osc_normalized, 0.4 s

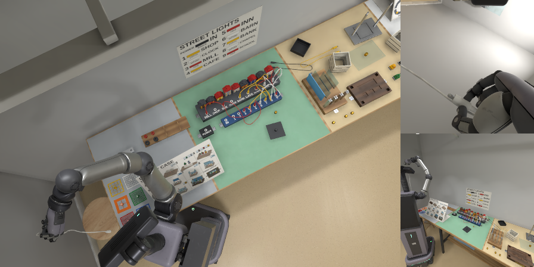R 332 31 791, 70 58 -42, -64 77 0, 2, tips 15 28 91, 16 46 91, 5 38 53, -8 36 46. Base. Camera -192 -190 1687, 16 -23 -96, -95 -30 -9

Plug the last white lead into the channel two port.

[0.000, 0.000, 0.000, 0.000, 0.000, 0.000, 1.00, 0.000, 0.000, 0.000, 0.000, 0.000, 0.000, 0.000, 0.000, 0.000, 0.000, 0.000, 0.000, 0.000, 0.000, 0.000]
